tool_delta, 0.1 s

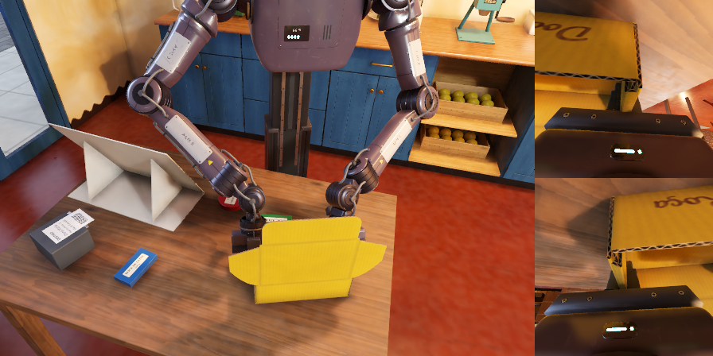R -27 808 584, 4 86 -50, 100 1 10, 8. L 206 818 607, 5 88 -47, 99 0 10, 9. Base. Camera 844, 0 63 77, 100 -1 0

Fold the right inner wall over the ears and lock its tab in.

R500503500499500501501 L504501509500497500498 B500500500
